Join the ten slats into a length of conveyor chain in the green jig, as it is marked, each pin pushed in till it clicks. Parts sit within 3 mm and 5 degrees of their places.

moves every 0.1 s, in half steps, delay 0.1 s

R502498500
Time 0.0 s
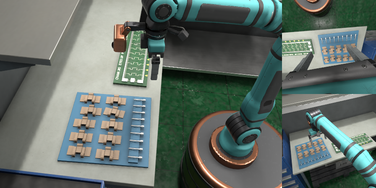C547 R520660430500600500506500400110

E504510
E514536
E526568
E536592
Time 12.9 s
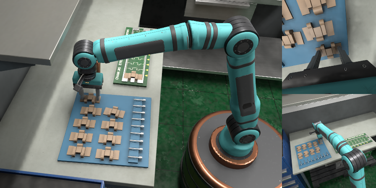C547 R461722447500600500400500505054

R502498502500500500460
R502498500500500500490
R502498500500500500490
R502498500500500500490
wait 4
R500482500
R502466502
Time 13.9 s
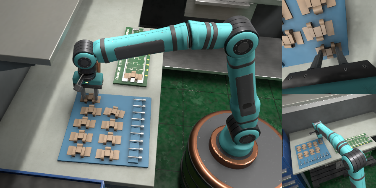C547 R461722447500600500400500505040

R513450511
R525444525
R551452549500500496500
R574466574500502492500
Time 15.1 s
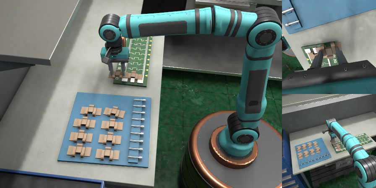C547 R490712477511599498401511508040

R579510578
R555516555
R533514531
hold
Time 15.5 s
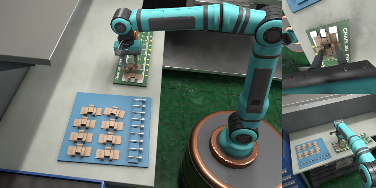C547 R503714490517599498402517509040

hold
hold
hold
R502502498
R504504498
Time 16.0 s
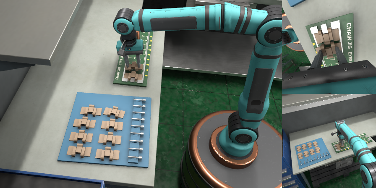C547 R505715492517598499402517509040

R504506496
R504506498
R504506498500502502500
R506506499500502504500
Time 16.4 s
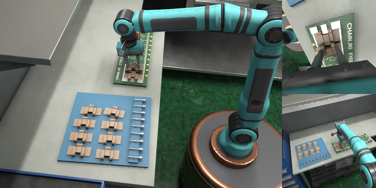C547 R505716492517598499402517509040

R506508499501500510500
R506508499501500516500
R504510498502500520500
R504510498502500522500
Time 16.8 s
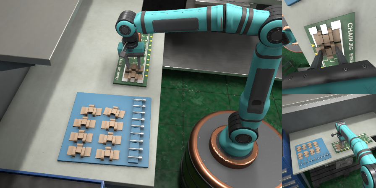C547 R505718492513599499401513509040

R502510498502500518500
R500510498501500514500
R500508498501500510500
R502508498501500508500
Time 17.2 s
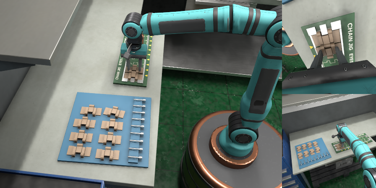C547 R505720492503600500400503509040

hold
R502500498500500504500
hold
hold
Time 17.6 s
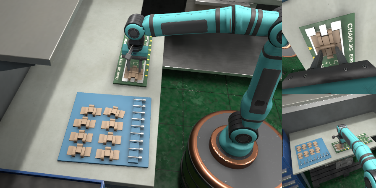C547 R505721492500600500400500509040

hold
hold
R502500500500500500514
hold
hold
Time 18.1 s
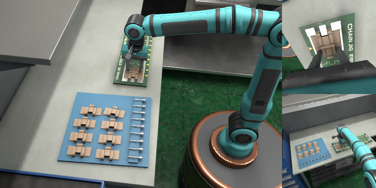C547 R505721492500600500400500509054

hold
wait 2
R502482500
R502468496
R496456476
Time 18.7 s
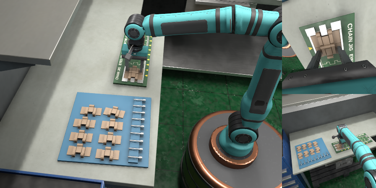C547 R505720492500600500400500509054

R488456453
R476464418500504500500
R470478390500506500500
R464488371500508500500
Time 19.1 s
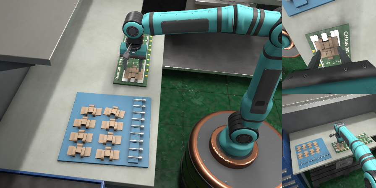C547 R503714484500600500400500510054

R461494363500508500500
R462496360500508500500
R462496360498508500500
R462496358498508500500
